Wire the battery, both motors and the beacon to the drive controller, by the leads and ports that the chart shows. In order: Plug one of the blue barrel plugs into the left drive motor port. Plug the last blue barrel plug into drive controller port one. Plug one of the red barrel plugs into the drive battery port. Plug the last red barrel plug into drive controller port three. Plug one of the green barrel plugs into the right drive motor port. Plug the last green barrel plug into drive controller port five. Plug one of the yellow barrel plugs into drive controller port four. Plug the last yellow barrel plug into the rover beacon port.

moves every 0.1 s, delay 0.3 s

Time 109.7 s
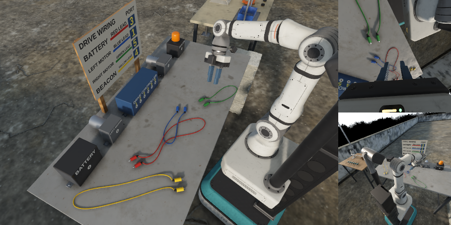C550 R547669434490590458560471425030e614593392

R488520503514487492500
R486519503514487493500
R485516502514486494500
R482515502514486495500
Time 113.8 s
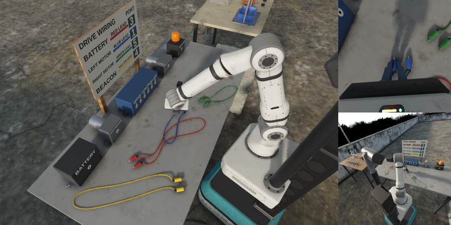C550 R508711432504587550600500492013e576600396

R481475483493484504500
R477480478493483505500
R473486474493482505500
R471490473494482505500
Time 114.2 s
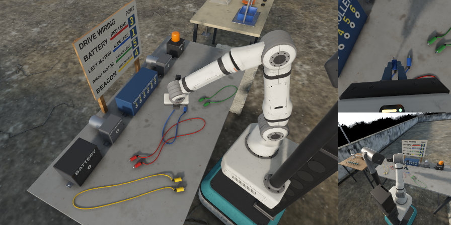C550 R505700428496589545600502505013e583598395

R470493472495482505500
R469495470496482504500
R468497469497481503500
R467498468498481503500
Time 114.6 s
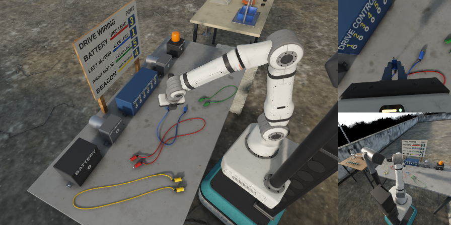C550 R494695418480592534595510529013e587596394

R467500468500481502500
R467500468503481501500
R466501469505481500500
R466503470506482499500
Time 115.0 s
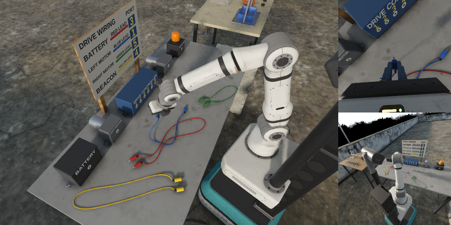C550 R481694405469592524584514552013e583598392

R465505472506483499500
R464506474507483500500
R464510477508482501500
R465513481507483501500
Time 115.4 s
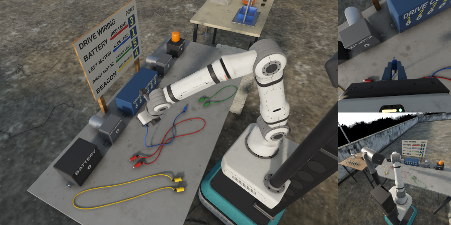C550 R468695392464591522568509573013e574601388

R470516489505486502500
R477516497504489502500
R488511501
R496504501501498501500
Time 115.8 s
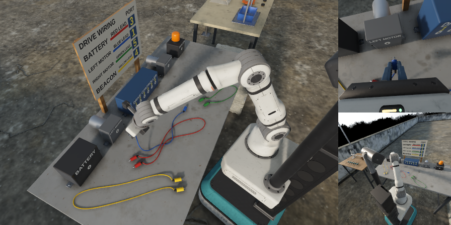C550 R454699383458588522549502587013e563607384

hold
hold
hold
R496500503
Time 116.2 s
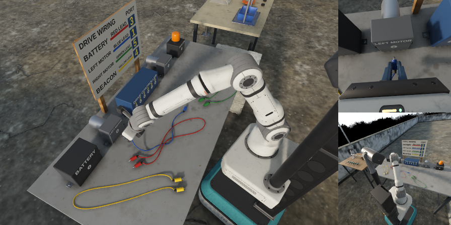C550 R449703383455587521542500591013e558610384

R491500505
R488500507
R488500507
R489499506
R491499505
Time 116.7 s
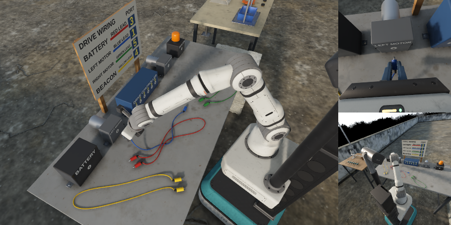C550 R448703384455587521542500591013e557611384

R492499504
R493500504
R492500503
R492500504
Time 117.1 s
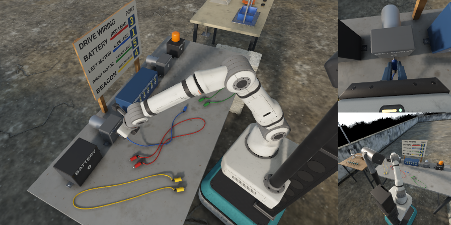C550 R443702386455587521543500590013e554613385

R491500504
R490500505
hold
hold
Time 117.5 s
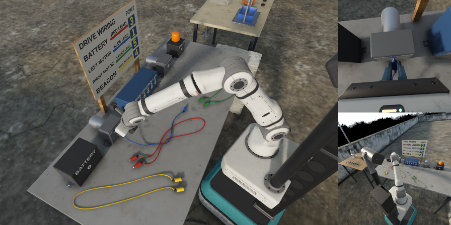C550 R441702387456587521543500590013e552615385

R497500501
R500500500
R501500499
hold
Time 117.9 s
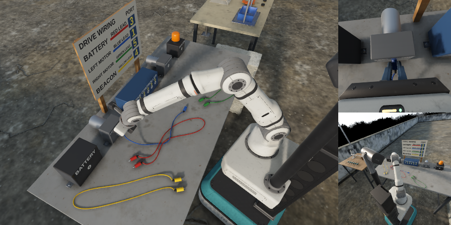C550 R440702388456588521543500590013e551615385

hold
R501500499500500500517
hold
hold
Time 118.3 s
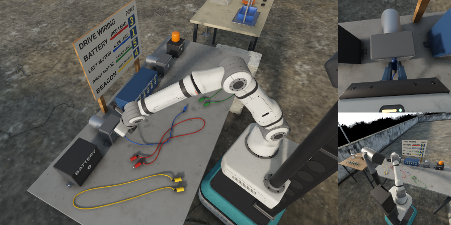C550 R441703388455586521543500591013e552614385

hold
R501498500
R506488497499501499500
R513478495499502499500
